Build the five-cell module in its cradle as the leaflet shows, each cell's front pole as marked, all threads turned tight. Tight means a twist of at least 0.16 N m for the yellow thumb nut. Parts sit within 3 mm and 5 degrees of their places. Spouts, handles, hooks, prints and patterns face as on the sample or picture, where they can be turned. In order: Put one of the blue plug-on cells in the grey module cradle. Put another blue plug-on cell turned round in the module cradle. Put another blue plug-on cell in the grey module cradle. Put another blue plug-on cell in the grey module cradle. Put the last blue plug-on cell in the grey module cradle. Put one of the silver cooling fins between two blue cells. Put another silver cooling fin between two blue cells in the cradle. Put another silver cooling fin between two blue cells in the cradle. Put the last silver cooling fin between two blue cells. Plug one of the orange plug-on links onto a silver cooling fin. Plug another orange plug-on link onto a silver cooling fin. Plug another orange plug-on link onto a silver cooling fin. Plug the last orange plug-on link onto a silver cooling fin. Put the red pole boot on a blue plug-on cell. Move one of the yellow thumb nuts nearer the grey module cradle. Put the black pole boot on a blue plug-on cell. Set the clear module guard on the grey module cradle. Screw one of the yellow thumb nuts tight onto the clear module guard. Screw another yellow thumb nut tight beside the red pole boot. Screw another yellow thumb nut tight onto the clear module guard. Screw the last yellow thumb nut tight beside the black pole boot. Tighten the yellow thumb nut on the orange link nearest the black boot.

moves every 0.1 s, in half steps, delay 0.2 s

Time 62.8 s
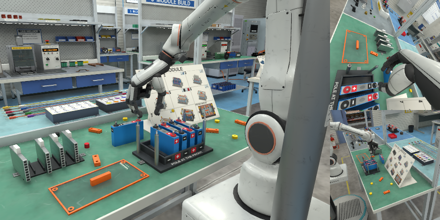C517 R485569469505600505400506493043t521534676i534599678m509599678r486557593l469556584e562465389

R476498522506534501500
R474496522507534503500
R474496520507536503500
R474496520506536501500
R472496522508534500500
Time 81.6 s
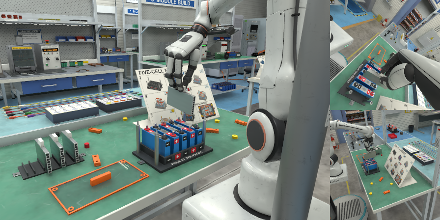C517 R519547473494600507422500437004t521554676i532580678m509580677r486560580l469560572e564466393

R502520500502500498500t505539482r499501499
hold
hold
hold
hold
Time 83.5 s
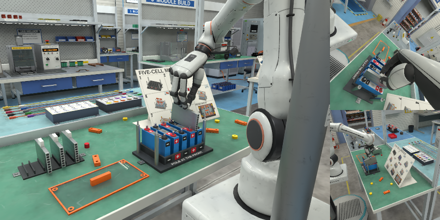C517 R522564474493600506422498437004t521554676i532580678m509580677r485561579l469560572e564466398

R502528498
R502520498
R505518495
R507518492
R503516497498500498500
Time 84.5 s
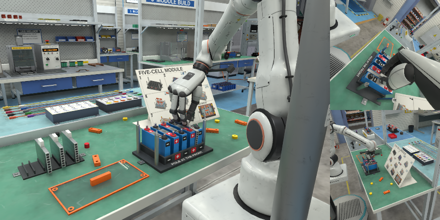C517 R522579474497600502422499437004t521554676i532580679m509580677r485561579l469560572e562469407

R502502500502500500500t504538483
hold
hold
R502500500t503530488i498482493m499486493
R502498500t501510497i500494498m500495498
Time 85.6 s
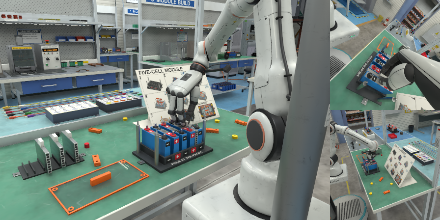C517 R521580475499600500422499438010t521552677i533583679m509583678r485561579l469560572e561470409

Rt500495500m500505500r500497509l500498505
Ri501501500m500501500r500498506l502497508
R500494498i501499500m500498500l501498505
R500478498r501498505l500500504
R495456497t500497500i501503500m500503500l500500502
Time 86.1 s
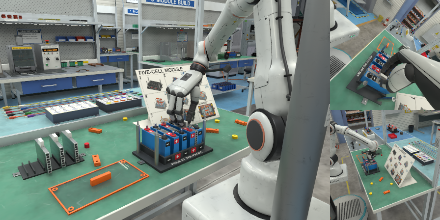C517 R521580475499600500422499437022t521545676i533589678m509589678r486558586l469557578e561470409

R474438491t500496500m500504500r500499504l501500502
R447434483i500503500r500501502
R421456474r500501502l501499502
R403482468r500501502
R397498467
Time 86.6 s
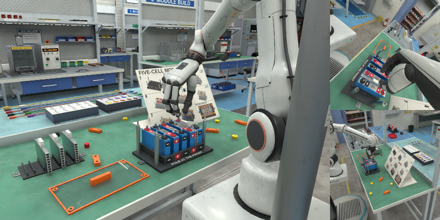C517 R515568473499600500422499438028t521542676i534591678m509591678r486556592l469557583e561468404

R397500467
R395502468500500502500
R394502466
R394502466
R397502467
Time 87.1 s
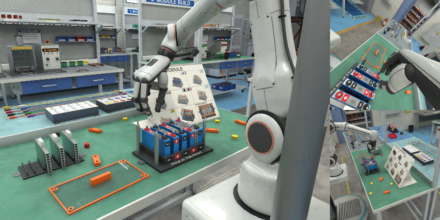C517 R487566465501600500422501437028t521541676i534591678m509592678r486557594l470556584e555468403

R397502467
R397502467
R394502466
R397502467
R397502467
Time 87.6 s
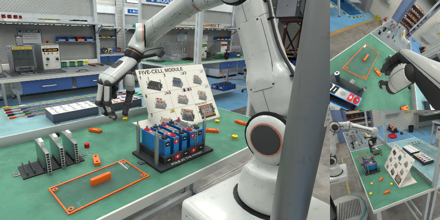C517 R458566455501600500422501437028t521541676i534591678m509592678r486557594l470556584e545471406

R395502468
R397502467
R397502467
R397502467500500502500
R399502469
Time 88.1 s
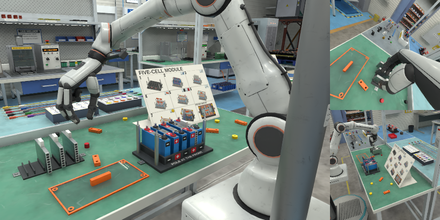C517 R429567446501600500422501437029t521541676i534591678m509592678r486557594l470556584e530478409

R403508470
R417516475
R450526484
R482528494
R498518500
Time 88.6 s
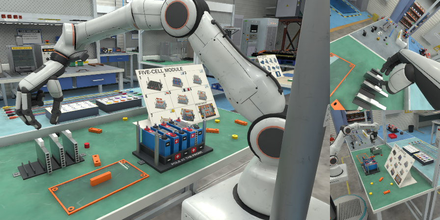C517 R402569437502600500422502437029t521541676i534591678m509592678r486557594l470556584e512490412

hold
R502500502
hold
hold
hold
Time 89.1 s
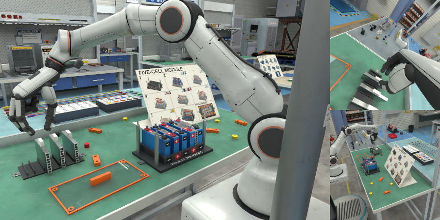C517 R399573436501600500422501437029t521541676i534591678m509592678r486557594l470556584e511492412

hold
R504496501
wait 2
R504498499
hold
R504500499
R503510497
R503522497
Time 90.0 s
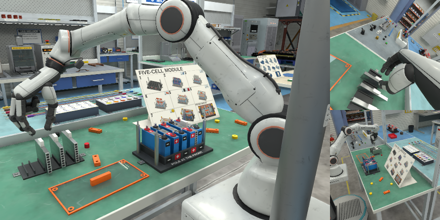C517 R399573437501600500422500437029t521541676i534591678m509592678r486557594l470556584e511492412

R502532498
R502534500
R504528499
R504520499t500502500i500498500m500498500
R502510500t500505500i500495500m500495500
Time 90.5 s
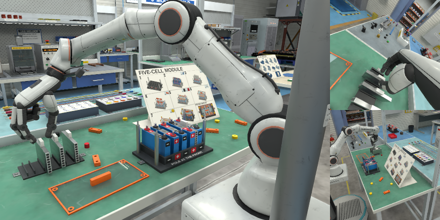C517 R399581436501600500422501437029t521541676i534591678m509592678r486557594l470556584e510493412

R502506500
R504502499t500504500i500495500m500495500
R504500499t500504500i500495500m500495500
Ri500495500m500495500
Rt500504500i500495500m500495500
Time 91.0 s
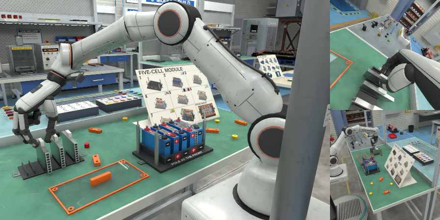C517 R400584436501600500422500437018t521546676i534585678m509586678r486557594l470556584e509494413

Rt500504500i500495500m500495500
Rt500504500i500495500m500495500
Rt500501500i500499500m500499500
Rt502515495i498493497m499494497r500500498l500500498
Rt504531488i497486494m499487493r500500496l501500496
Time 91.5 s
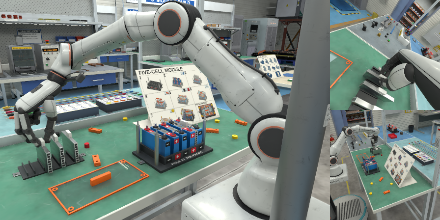C517 R399584436501600500422500437008t521550677i534579679m509579678r486557594l470556584e509493413

Rt505541481i496480491m498481489r500500496
R502494500t505539482r500500496l501501496
R502476500t505539482i495479491m499481490r500500496l501501496
R504454499r500500496
R508428500r499501496l500501497
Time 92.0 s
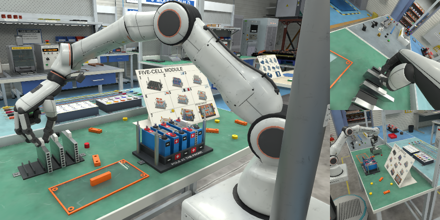C517 R399583436501600500422500437004t521553676i534578678m507579677r486557589l470556580e509494413

R515410503r499501496l500501497
R528400506
R541400509500500500500r500501496l500501497
R560414513
R578430518502500500500
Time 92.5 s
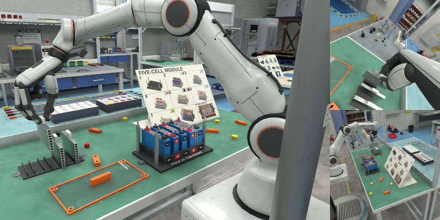C517 R403562437500600500422500437004t522553676i533579678m511579678r486557583l470558575e514488411

R593448523r499502499l500501499
R599466523500500500500
R606484526500500500500
R606494524502500500500m496480490r500502499
R608500526
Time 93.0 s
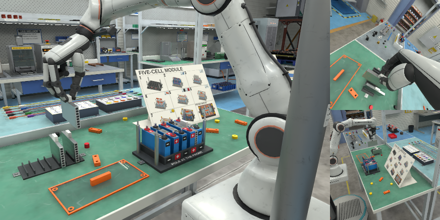C517 R426547444498600502422499438004t522553676i533579678m511579678r485559580l469559573e531476406

R608500526502500498500
R606500526
R606500526502500498500
R608502528
R606502524502500498500
